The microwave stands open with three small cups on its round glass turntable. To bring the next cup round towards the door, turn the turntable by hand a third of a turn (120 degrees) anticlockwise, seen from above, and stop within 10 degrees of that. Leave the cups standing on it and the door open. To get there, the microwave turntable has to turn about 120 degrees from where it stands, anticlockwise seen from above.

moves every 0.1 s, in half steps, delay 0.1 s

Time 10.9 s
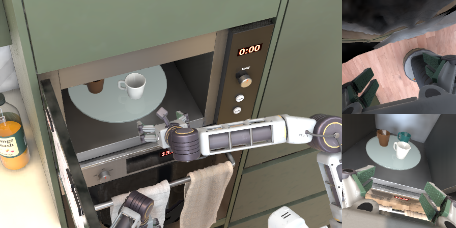C552 R503843506470560574593500537112e620814481 L490957470501600500592500538112e448909379

hold
hold
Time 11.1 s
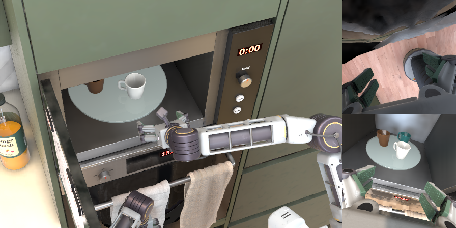C552 R503843506470560574593500537112e620814481 L490957470501600500592500538112e448909379

done
